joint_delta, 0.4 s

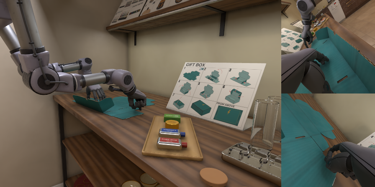R joints 5 -7 89 0 -53 -19, 532 -214 4, 10 -8 -99, 96 26 8, 0, tips 33 78 94, 27 111 121, 5 40 64, -11 37 59, -27 36 55. L joints 17 -8 83 31 -95 -84, 481 111 16, 4 -1 -100, -1 100 -1, 96, tips 15 12 123, 26 -106 124, 5 -107 125, -16 -106 122, -40 -102 103. Torso joints 658. Base. Camera -101 -837 266, 72 67 -18, 69 -73 1

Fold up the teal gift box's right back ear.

R494487503490502500500t500501500i500499500m500500500r500500500l500500500 L492486477437499488493t500500500i500500500m500524503 T499 B500500500
